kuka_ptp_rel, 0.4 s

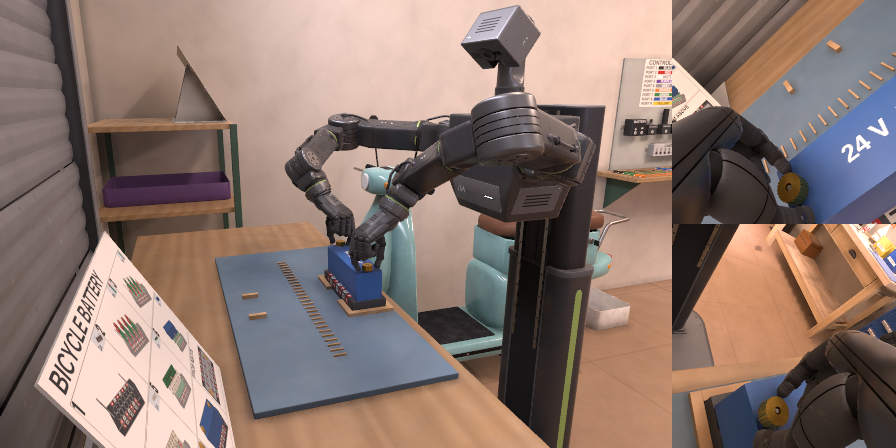R joints 96 39 -106 97 131 -70 -84, 438 -90 114, 0 0 -100, -64 77 0, 18, tips 13 18 105, 13 61 105, 5 36 62, -8 34 55, -18 33 49. L joints 109 36 -119 133 51 -74 108, 437 90 113, -2 -1 -100, -100 -3 2, 18, tips 13 -18 104, 13 -61 105, 5 -37 62, -8 -34 55, -18 -33 49. Torso joints 716. Base. Camera 791 997 461, -29 -92 -26, -95 30 -1

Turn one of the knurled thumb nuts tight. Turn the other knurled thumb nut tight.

R: PTP_REL {A1 2.05, A2 -1.28, A3 -2.83, A4 -0.71, A5 2.03, A6 -0.12, A7 -3.15}
R: GRIP(6.1)
R: SET_thumb({thumb_x 0.1, thumb_y 5.7, thumb_z 0.0})
R: SET_index({index_x -0.1, index_y -10.1, index_z 0.9})
R: SET_little({little_x -0.4, little_y -0.1, little_z 0.9})
L: PTP_REL {A1 6.83, A2 -4.51, A3 -6.51, A4 -0.33, A5 3.36, A6 4.36, A7 6.42}
L: GRIP(7.5)
L: SET_thumb({thumb_x 0.1, thumb_y -5.8, thumb_z 0.0})
L: SET_index({index_x 0.1, index_y 6.8, index_z 0.1})
SET_torso({t1 -1.0})
